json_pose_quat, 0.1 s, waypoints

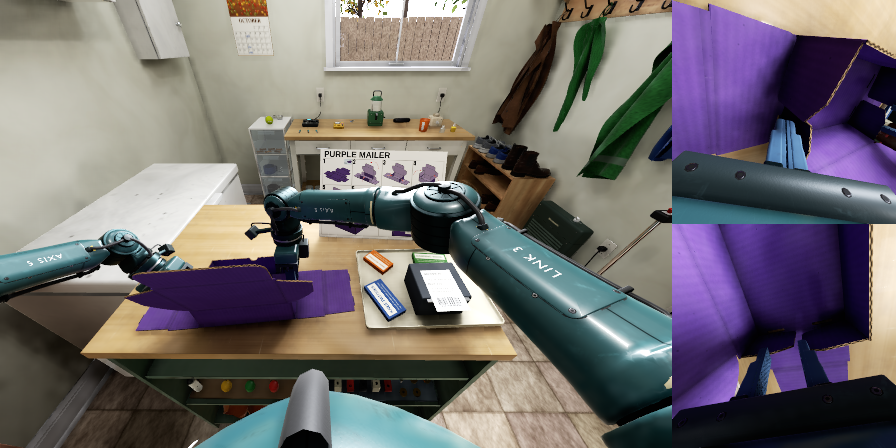R 474 66 77, -17 1 -99, 98 -2 -17, 36. L 463 305 38, -12 -54 -83, 1 -84 55, 0. Base. Camera 112 -8 539, 78 -7 -62, -9 -100 0
{"right": {"position": [0.474, 0.066, 0.077], "rotation": [0.062, -0.713, -0.696, 0.060], "gripper": 0.036}, "left": {"position": [0.463, 0.305, 0.038], "rotation": [0.285, 0.957, -0.010, -0.060], "gripper": 0.000}, "base": [0.000, 0.000, 0.000]}

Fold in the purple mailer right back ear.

{"right": {"position": [0.474, 0.066, 0.064], "rotation": [0.060, -0.714, -0.695, 0.060], "gripper": 0.039}, "left": {"position": [0.460, 0.275, 0.037], "rotation": [0.241, 0.966, -0.015, -0.094], "gripper": 0.005}}
